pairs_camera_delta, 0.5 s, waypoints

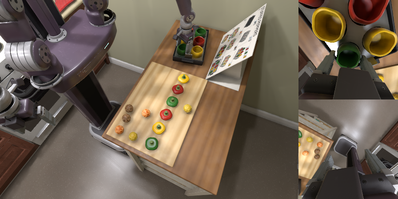R -386 88 587, 6 51 86, -96 25 -8, 94. L 212 -327 1075, 6 51 86, 57 69 -44, 74. Base. Camera 846, -6 -50 -86

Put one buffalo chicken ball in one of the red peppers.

R: position x=+0 y=+0 z=+0 rotation rx=+0.0 ry=+0.0 rz=+0.0 | L: position x=-37 y=+37 z=-64 rotation rx=+0.2 ry=+1.3 rz=+1.9 | base forward=+0 left=+0 turn_left=+0.0
